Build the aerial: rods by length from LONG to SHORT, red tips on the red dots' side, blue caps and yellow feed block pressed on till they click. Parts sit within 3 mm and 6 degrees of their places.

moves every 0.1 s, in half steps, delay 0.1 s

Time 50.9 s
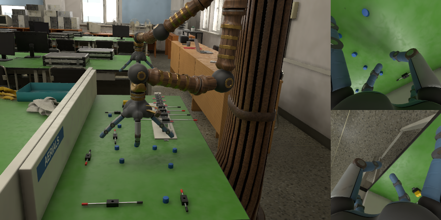C519 R451616824500600500498500400040t500470679i645500657m500529679r355500659e497528732 L478629527500600502511502401038t500529679i646500658m500471679r354500657e569571575

L477518370496498500500e368472506
L478518372e371464488
L476518376e383458463
L478520377e398454441
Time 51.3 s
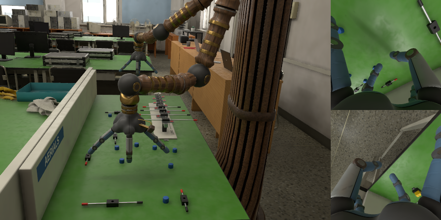C519 R451616824500600500498500400040t500470679i645500657m500529679r355500659e497528731 L473633498500600503512503401038t500529679i646500658m500471679r354500657e542565575

L478522377e409450425
L478524379e423446413
L479526386e438442402
L482528402e456442406
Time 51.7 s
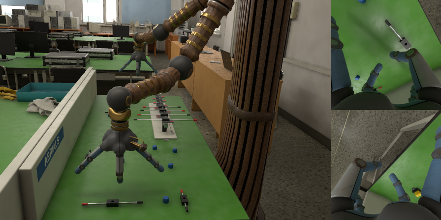C519 R451616824500600500498500400040t500470679i645500657m500529679r355500659e497528731 L469638475500600503512503401038t500529679i646500658m500471679r354500657e521554559

R502498499 L486532427
L491528455
L495522480
L498514497
